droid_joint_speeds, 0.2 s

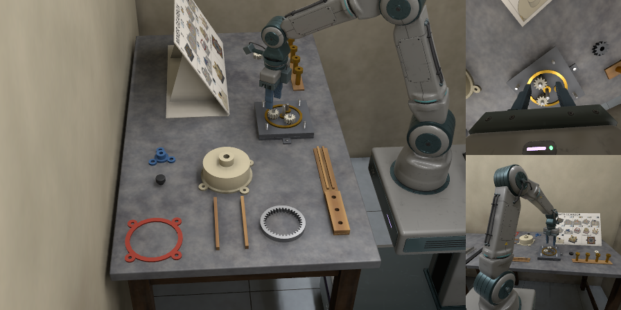R joints 24 15 -4 108 1 56 2, 461 -204 80, 0 0 -100, -50 -87 0, 50. Torso joints 409. Base. Camera 657 1277 1161, -4 -75 -66, -100 5 0

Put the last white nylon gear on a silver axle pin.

[0.28, 0.22, -0.13, -0.48, 0.06, 0.30, -0.32, 0.55, 0.000, 0.000, 0.000, 0.00]
